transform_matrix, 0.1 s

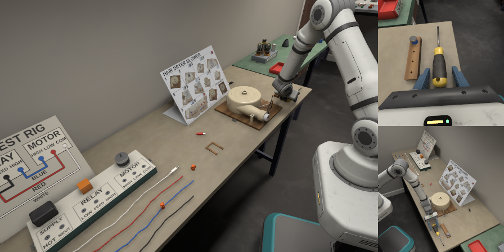R 248 -540 18, -30 -64 -71, -91 42 0, 54. Base. Camera 395 580 701, 31 -70 -64, -94 -33 -8
matrix: -0.300 -0.905 -0.300 0.248 -0.641 0.425 -0.640 -0.540 0.707 0.000 -0.708 0.018; gripper: 0.054
base: 0.000 0.000 0.000

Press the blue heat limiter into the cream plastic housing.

matrix: -0.344 -0.886 -0.311 0.247 -0.616 0.463 -0.638 -0.539 0.709 -0.028 -0.705 0.049
